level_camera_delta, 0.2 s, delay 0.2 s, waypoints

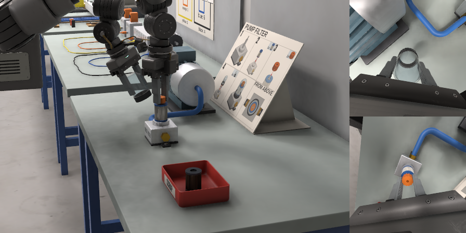R -43 467 1590, 0 100 0, 60 0 80, 26. L -126 504 1843, 44 90 -1, -53 25 -81, 57. Base. Camera 596, 0 31 95, 100 1 0

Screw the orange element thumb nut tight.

R500501500500524500474 L500500500500500500490 B500500500
